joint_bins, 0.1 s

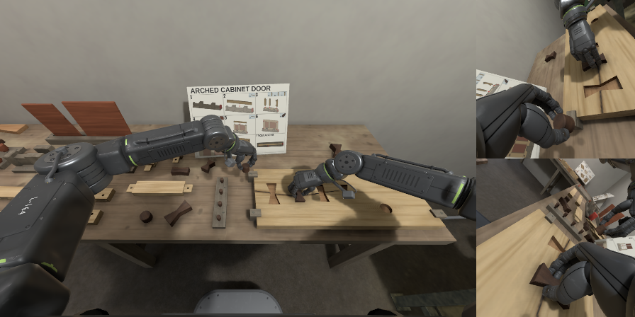R joints 73 65 -97 104 110 -45 -64, 447 -214 47, 6 0 -100, 6 100 1, 15, tips 13 24 105, 20 51 106, 6 52 106, -8 36 47, -18 34 44. L joints 75 28 -84 99 69 -54 13, 513 -27 127, 0 0 -100, -50 86 0, 21, tips 13 -21 105, 20 -56 105, 6 -55 105, -8 -35 48, -18 -35 43. Torso joints 696. Base. Head 0 48. Camera 132 -1 584, 67 0 -74, 0 -100 0

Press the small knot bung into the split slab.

129 129 128 129 128 127 130 60 128 126 128 128 129 128 128 130 128 128 128 128 128 128 128 128 128 128 128 128 128 128 21 128 128 128 128 128 128 128 128 128 128 128 128 128 128 128 128 128 128 128 128 128
